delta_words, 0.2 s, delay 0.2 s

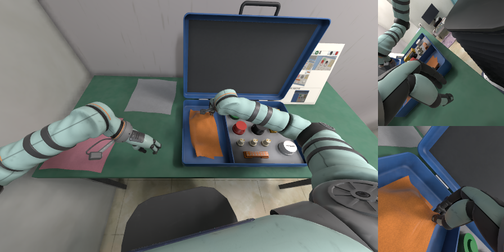R 126 494 393, 0 100 0, 0 0 100, 0, tips 13 33 103, 17 44 105, 4 43 104. L -130 442 168, 0 100 0, -100 0 1, 22, tips 13 -22 104, 17 -57 106, 3 -57 105. Base. Head -12 49. Camera 1324, 3 85 53, 100 -3 0

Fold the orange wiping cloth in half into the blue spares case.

R right 0t501513495i499491496m500498499 L right 23 away 3 ccw 7 open 20t500510500i500490500m500490500 B500500500
